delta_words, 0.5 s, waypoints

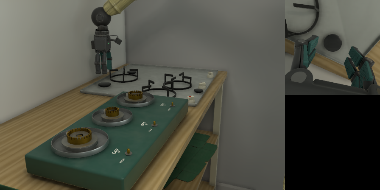R -182 330 1365, 0 100 0, -16 0 -99, 74. Camera 417, 0 32 95, 100 1 0

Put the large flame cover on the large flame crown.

R left 1 down 61 near 1 open 1
